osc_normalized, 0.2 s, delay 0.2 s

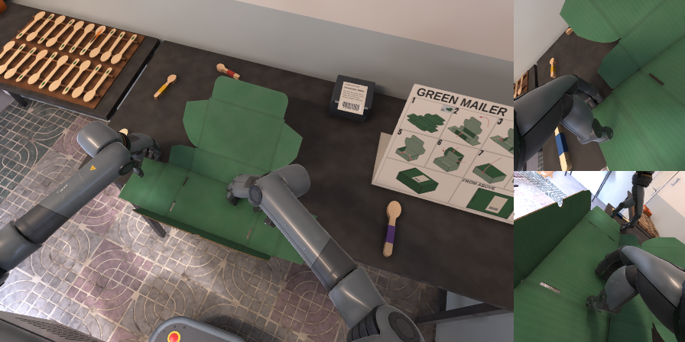R 539 -43 799, 0 0 -100, 12 99 0, 44, tips 17 17 123, 26 78 124, 6 77 124, -16 80 121. L 561 270 803, -18 1 -98, -98 7 18, 51, tips 17 -13 124, 27 -81 125, 6 -80 125, -16 -80 121. Base. Camera 210 -183 1659, 45 15 -88, 32 -95 0

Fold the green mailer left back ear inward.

[-0.001, 0.000, -0.020, 0.000, 0.000, 0.000, 0.09, -0.006, -0.007, 0.000, 0.000, 0.000, 0.000, 0.000, 0.002, 0.006, 0.000, 0.000, 0.000, 0.130, -0.012, 0.048, -0.159, -0.026, -0.033, -0.04, 0.000, 0.000, 0.000, 0.000, 0.000, 0.000, 0.000, 0.000, 0.000, 0.000, 0.000, 0.000, 0.000, 0.000, 0.000]
